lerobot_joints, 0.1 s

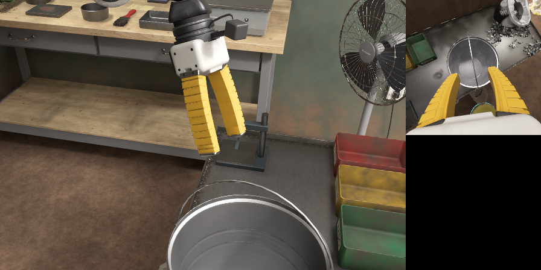R joints -2 40 130 -19 71 22, 724 -55 434, 34 -30 -89, -31 -93 20, 70. Torso joints 401. Camera 807 -601 835, -17 80 -57, 98 22 1
{"j1.pos": -2.2, "j2.pos": 39.9, "j3.pos": 129.7, "j4.pos": -19.5, "j5.pos": 70.7, "j6.pos": 21.6, "grip.pos": 63, "t1.pos": 401.1}

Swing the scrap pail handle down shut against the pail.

{"j1.pos": -1.8, "j2.pos": 41.5, "j3.pos": 130.5, "j4.pos": -19.4, "j5.pos": 70.7, "j6.pos": 21.2, "grip.pos": 33, "t1.pos": 401.1}
